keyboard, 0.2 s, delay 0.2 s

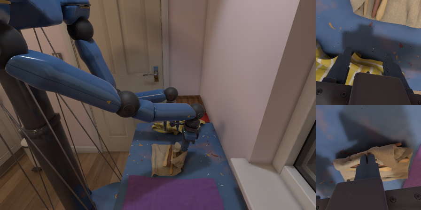R 105 610 634, -21 98 1, 1 1 -100, 2. L 52 597 787, 0 100 0, -100 0 9, 60. Base. Camera 1504, -2 48 87, 100 5 0

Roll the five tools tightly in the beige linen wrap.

R> d8 f7 w1 l3
